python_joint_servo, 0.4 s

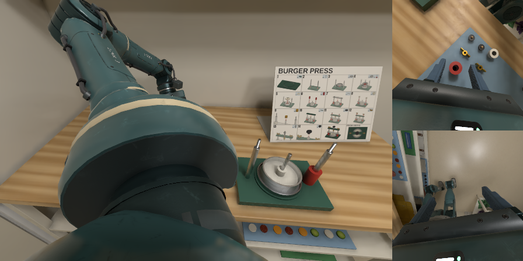R joints -9 120 31 128 -54 86 -132, 307 -281 263, 0 0 -100, 0 -100 0, 110. L joints 40 121 -86 84 -30 80 -138, 137 584 97, 9 -56 -82, -99 -16 1, 56. Torso joints 424. Base. Head 72 39. Camera 55 82 482, 23 74 -64, 95 -30 0
right.servo_j([-0.154, 2.097, 0.538, 2.235, -0.950, 1.504, -2.312])
right.gripper.move(0.110)
left.servo_j([0.707, 2.116, -1.507, 1.471, -0.519, 1.393, -2.412])
left.gripper.move(0.056)
torso.move(0.424)
base.move(0.000, 0.000, 0.000)
head.move(1.263, 0.688)

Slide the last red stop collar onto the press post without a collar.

left.servo_j([0.705, 2.113, -1.511, 1.474, -0.523, 1.381, -2.411])
